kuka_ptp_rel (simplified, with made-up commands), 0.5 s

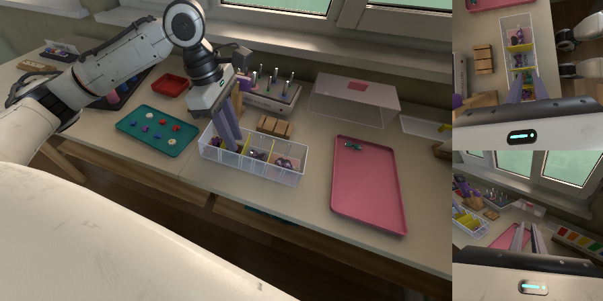R joints 87 101 -75 136 -91 34 12, 465 -273 229, 78 45 -42, 50 -87 0, 18. L joints 62 47 -50 112 88 -96 153, 429 149 70, 3 -34 -94, -100 -7 0, 26. Torso joints 213. Base. Head 25 52. Camera 138 32 425, 56 27 -78, 43 -90 0

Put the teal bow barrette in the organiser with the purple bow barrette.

L: PTP_REL {A1 2.25, A2 -10.32, A3 1.40, A4 -9.99, A5 -0.08, A6 4.88, A7 -0.52}
L: GRIP(21.7)
